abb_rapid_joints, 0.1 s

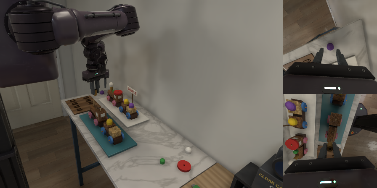R joints 93 -12 -109 90 -70 3 87, 339 129 170, 0 0 -100, -96 -26 0, 18. L joints 87 53 -125 74 -53 7 -4, 495 414 60, 0 1 -100, 88 -48 0, 41. Torso joints 857. Base. Camera 10 -756 604, 53 73 -43, 82 -57 4
T_ROB_R: MoveAbsJ [93.5,-12.0,-108.7,89.9,-70.5,2.9,86.6], vmax, fine, tool0;
T_ROB_R: g_MoveTo 18.0;
T_ROB_L: MoveAbsJ [86.7,53.2,-125.3,74.4,-52.5,7.0,-4.5], vmax, fine, tool0;
T_ROB_L: g_MoveTo 41.4;
Set_torso [856.6];
Set_base [0.0,0.0,0.0];

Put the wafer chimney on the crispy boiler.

T_ROB_R: MoveAbsJ [91.5,-13.8,-109.7,87.8,-69.6,1.8,86.5], vmax, fine, tool0;
T_ROB_R: g_MoveTo 17.2;
T_ROB_L: MoveAbsJ [86.0,52.6,-125.3,73.7,-52.0,7.1,-4.4], vmax, fine, tool0;
Set_torso [860.4];
Set_base [0.0,-0.2,0.0];
